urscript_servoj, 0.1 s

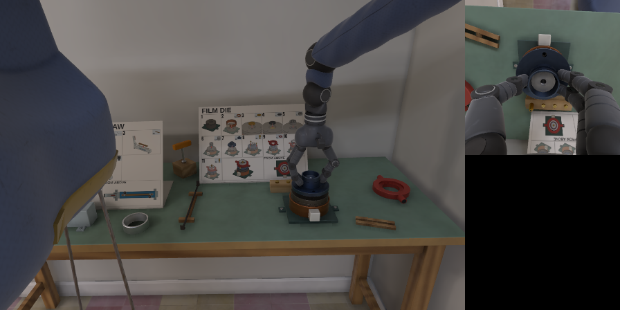R joints 91 67 -119 104 -63 -7 29, 633 -532 942, -1 0 -100, -11 99 0, 50, tips 0 -37 176, 15 37 178, -15 36 178. Torso joints 914. Base. Camera -254 -434 1410, 90 15 -41, 15 -99 -4
servoj([1.5837, 1.1677, -2.0731, 1.8166, -1.0989, -0.1180, 0.5092])
rq_move(171)
set_thumb([0.000, -0.037, 0.176])
set_index([0.015, 0.037, 0.178])
set_middle([-0.015, 0.036, 0.178])
set_torso([0.914])
set_base([0.000, 0.000, 0.0000])

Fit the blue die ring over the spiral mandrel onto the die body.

servoj([1.5776, 1.1674, -2.0724, 1.8136, -1.0936, -0.1202, 0.5061])
rq_move(195)
set_thumb([0.000, -0.012, 0.168])
set_index([0.015, 0.017, 0.173])
set_middle([-0.015, 0.017, 0.173])
